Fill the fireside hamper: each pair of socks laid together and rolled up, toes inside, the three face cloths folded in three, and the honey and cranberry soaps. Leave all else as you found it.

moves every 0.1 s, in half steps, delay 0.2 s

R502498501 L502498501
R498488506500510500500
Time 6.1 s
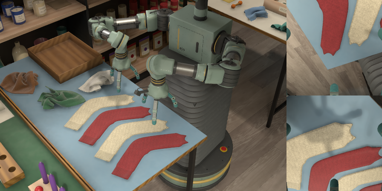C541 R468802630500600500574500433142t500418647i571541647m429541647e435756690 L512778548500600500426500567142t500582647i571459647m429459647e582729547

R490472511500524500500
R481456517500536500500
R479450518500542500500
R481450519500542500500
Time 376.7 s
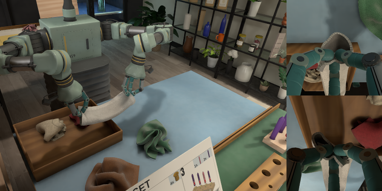C533 R441637426519597514486488598005t500489644i508503644m490505644e362587427 L490637464481597485591512460003t500510644i508495644m491495644e531587539

hold
hold
hold
hold
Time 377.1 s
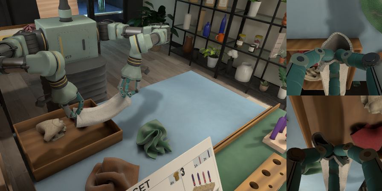C533 R438637424519597514486488598005t500489644i508503644m490505644e357587423 L487637462481597485591512460003t500510644i508495644m491495644e527587535

hold
R498498501
hold
L501498504
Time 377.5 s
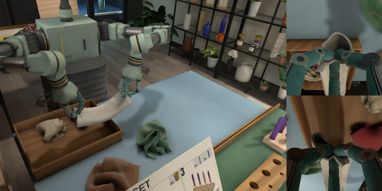C533 R438637424519597514486488598005t500489644i508503644m490505644e357587423 L487637462481597485591512460003t500510644i508495644m491495644e527587535

R499496502 L499498502
R487500488 L487500488
R471502471 L473504470
R460506458499500502500 L462506458501500498500
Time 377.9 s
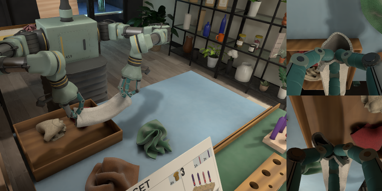C533 R438637424519597514486488598005t500489644i508503644m490505644e357587423 L487637462481597485591512460003t500510644i508495644m491495644e527587535

R459506455 L459506455
R459506455 L459504455501500498500
R460504458498500501500 L461504456501500498500
R462504458 L462504456
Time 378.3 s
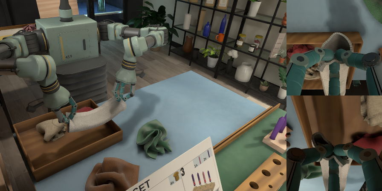C533 R432638416518597514486488598005t500489644i508503644m490505644e353587423 L480638454481597486591512460003t500510644i508495644m491495644e522587528

R462504458 L462504458
R460504458 L462506458501500498500
R460504458498500501500 L462506458
R460504458 L460504458
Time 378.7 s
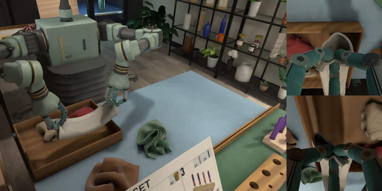C533 R425640408518597514486489598005t500489644i508503644m490505644e348588424 L473639446482597487591511460003t500510644i508495644m491495644e515587519

R460504458 L462504458
R460504458499500502500 L462504458501498498500
R465508461 L466508459
R476520475497500503500 L475520472
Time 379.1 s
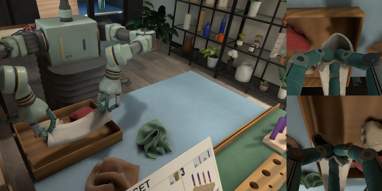C533 R417641400517598513486489598005t500489644i508503644m490505644e344588425 L466641437483598487591511460003t500510644i508495644m491495644e507587510

R489536489 L489536489501500498500
R499546502 L499546502
R503548505498500501500 L503548505501500498500
R501548504 L501548502501500498500
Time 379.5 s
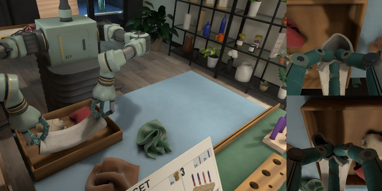C533 R413646395516598512486490599005t500489644i508503644m490505644e343589425 L462646432484598488592510461003t500510644i508495644m491495644e500589505

R499548502497500503500 L499548502
R499548502 L499548502501500498500
R501546502 L499546504501500498500
R501528502 L501530504
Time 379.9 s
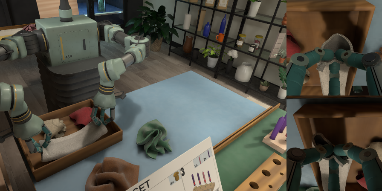C533 R413655395515598511486491599005t500489644i508503644m490505644e343594424 L463655432485598489592509461003t500510644i508495644m491495644e499595504

R501512504 L501512504501500498500
hold
hold
hold
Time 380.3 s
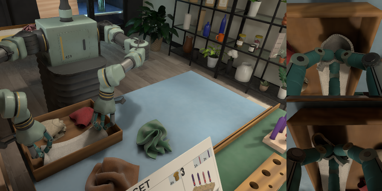C533 R413661395514598511486491599005t500489644i508503644m490505644e344597424 L463661432486598489592509461003t500510644i508495644m491495644e499598504

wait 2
R501498502 L499500502
R501502502 L499504504
R501508502 L501510504
R499510504 L501512504
